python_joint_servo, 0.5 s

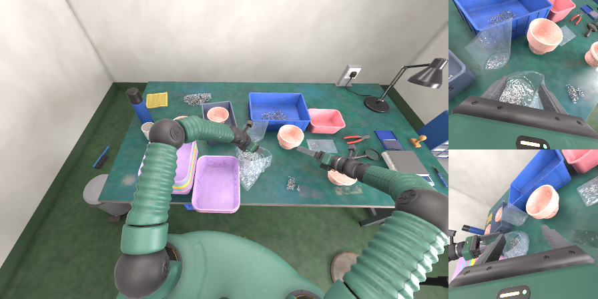R joints 32 64 15 78 71 49 90, 682 -220 196, 55 67 -50, 35 -73 -59, 90. L joints 16 67 39 83 122 -12 15, 685 20 138, 47 -37 -80, -55 -83 6, 77. Torso joints 690. Base. Camera 104 19 916, 54 16 -82, 28 -96 0
right.servo_j([0.556, 1.120, 0.255, 1.368, 1.232, 0.847, 1.577])
right.gripper.move(0.090)
left.servo_j([0.278, 1.170, 0.683, 1.443, 2.122, -0.205, 0.265])
left.gripper.move(0.077)
torso.move(0.690)
base.move(0.000, 0.000, 0.000)

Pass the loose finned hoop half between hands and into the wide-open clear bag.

right.servo_j([0.555, 1.121, 0.255, 1.366, 1.232, 0.846, 1.577])
left.servo_j([0.348, 1.077, 0.766, 1.518, 2.146, -0.273, 0.249])
left.gripper.move(0.090)
